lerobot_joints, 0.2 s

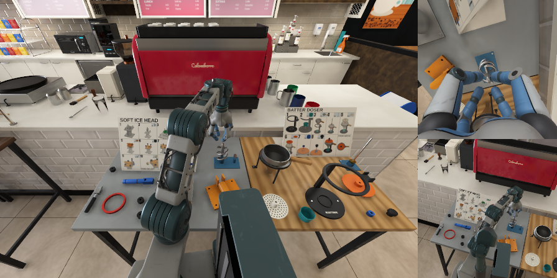R joints 105 14 32 63 9 83 31, -220 -563 203, -3 -2 -100, -93 -36 4, 30, tips 0 -25 157, 24 0 157, 0 24 157, -24 0 157. Torso joints 561. Base. Head -98 39. Camera -72 78 724, -10 -77 -64, -99 13 0
{"j1.pos": 104.6, "j2.pos": 14.0, "j3.pos": 32.4, "j4.pos": 62.9, "j5.pos": 8.8, "j6.pos": 82.8, "j7.pos": 31.4, "grip.pos": 19, "thumb_x.pos": 0.0, "thumb_y.pos": -24.5, "thumb_z.pos": 157.3, "index_x.pos": 24.3, "index_y.pos": 0.0, "index_z.pos": 157.3, "middle_x.pos": 0.0, "middle_y.pos": 24.3, "middle_z.pos": 157.3, "ring_x.pos": -24.3, "ring_y.pos": 0.0, "ring_z.pos": 157.3, "t1.pos": 561.0, "forward.pos": 0.0, "left.pos": 0.0, "turn_left.pos": 0.0, "pan.pos": -97.6, "tilt.pos": 39.5}

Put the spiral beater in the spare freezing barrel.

{"j1.pos": 105.6, "j2.pos": 14.6, "j3.pos": 36.4, "j4.pos": 59.1, "j5.pos": 0.7, "j6.pos": 84.1, "j7.pos": 37.3, "grip.pos": 19, "thumb_x.pos": 0.0, "thumb_y.pos": -24.6, "thumb_z.pos": 157.7, "index_x.pos": 24.9, "index_y.pos": 0.0, "index_z.pos": 157.7, "middle_x.pos": 0.0, "middle_y.pos": 24.9, "middle_z.pos": 157.8, "ring_x.pos": -24.9, "ring_y.pos": 0.0, "ring_z.pos": 157.7, "t1.pos": 561.1, "forward.pos": 0.0, "left.pos": 0.0, "turn_left.pos": 0.0, "pan.pos": -97.6, "tilt.pos": 39.5}
